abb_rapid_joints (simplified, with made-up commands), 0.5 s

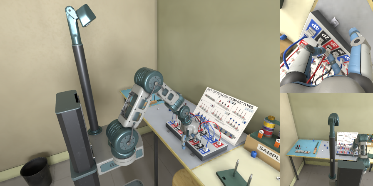R joints 104 -109 26 118 4 7 -84, 488 -141 83, 48 -2 -88, 4 100 0, 13, tips 0 -16 157, 97 0 156, 0 16 157, -97 0 156. Torso joints 593. Base. Camera -123 -681 731, 38 83 -40, 90 -44 -5
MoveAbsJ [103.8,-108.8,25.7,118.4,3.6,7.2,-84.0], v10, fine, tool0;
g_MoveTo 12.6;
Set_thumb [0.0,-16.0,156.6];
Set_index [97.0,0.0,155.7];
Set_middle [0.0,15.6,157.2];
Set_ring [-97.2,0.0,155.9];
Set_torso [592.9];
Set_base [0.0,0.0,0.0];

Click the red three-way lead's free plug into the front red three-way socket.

MoveAbsJ [101.2,-107.7,27.4,116.6,5.3,9.5,-86.4], v30, fine, tool0;
g_MoveTo 0.0;
Set_thumb [0.0,-10.9,154.4];
Set_index [97.1,0.0,155.6];
Set_middle [0.0,7.4,153.4];
Set_ring [-96.9,0.0,156.1];
